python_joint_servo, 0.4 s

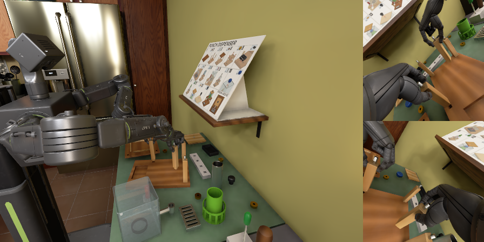R joints 116 52 -124 110 84 -25 20, 550 -139 161, 16 13 -98, 71 67 20, 16, tips 13 24 104, 19 53 105, 5 52 105, -8 35 47, -18 35 43. L joints 105 26 -110 128 41 -74 101, 462 -2 140, 20 -5 -98, -95 25 -20, 16, tips 13 -25 105, 20 -52 106, 5 -53 105, -8 -36 48, -18 -35 43. Torso joints 661. Base. Camera 389 -807 549, 26 90 -36, 96 -29 -2
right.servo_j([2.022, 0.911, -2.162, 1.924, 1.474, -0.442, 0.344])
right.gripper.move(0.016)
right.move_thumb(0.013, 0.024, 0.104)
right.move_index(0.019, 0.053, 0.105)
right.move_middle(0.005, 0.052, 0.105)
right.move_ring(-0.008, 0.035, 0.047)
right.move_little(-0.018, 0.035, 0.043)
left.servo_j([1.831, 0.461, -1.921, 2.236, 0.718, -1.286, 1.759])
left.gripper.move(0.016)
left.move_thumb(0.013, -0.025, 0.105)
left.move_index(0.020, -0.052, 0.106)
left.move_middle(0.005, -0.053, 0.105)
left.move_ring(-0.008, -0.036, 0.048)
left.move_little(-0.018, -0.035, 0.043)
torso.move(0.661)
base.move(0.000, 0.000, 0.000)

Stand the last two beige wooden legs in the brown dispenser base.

right.servo_j([1.927, 1.129, -2.041, 2.071, 1.916, -0.548, -0.380])
right.gripper.move(0.001)
right.move_thumb(0.014, 0.037, 0.100)
right.move_index(0.019, 0.047, 0.103)
right.move_middle(0.005, 0.044, 0.102)
right.move_little(-0.018, 0.034, 0.044)
left.servo_j([1.831, 0.462, -1.921, 2.235, 0.719, -1.283, 1.757])
left.gripper.move(0.001)
left.move_thumb(0.015, -0.041, 0.100)
left.move_index(0.018, -0.044, 0.103)
left.move_middle(0.005, -0.048, 0.102)
left.move_ring(-0.008, -0.035, 0.048)
